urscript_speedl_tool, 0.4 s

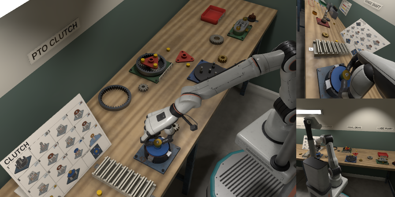R 37 1201 839, -2 100 -1, -98 -3 -19, 17, tips 24 38 154, 25 91 156, 9 62 103, -14 57 92, -30 56 83. Base. Camera 1275, 0 73 68, 100 0 0

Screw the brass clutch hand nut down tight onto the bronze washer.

speedl(in_tool([-0.002, -0.003, 0.001, 0.00, -0.03, 0.71]), a=5)
rq_move(253)
set_thumb([0.002, 0.012, -0.004])
set_index([0.002, -0.014, -0.005])
set_middle([0.000, 0.000, -0.010])
set_ring([0.000, 0.001, -0.012])
set_little([0.001, 0.003, -0.009])
set_base([0.000, 0.000, 0.000])
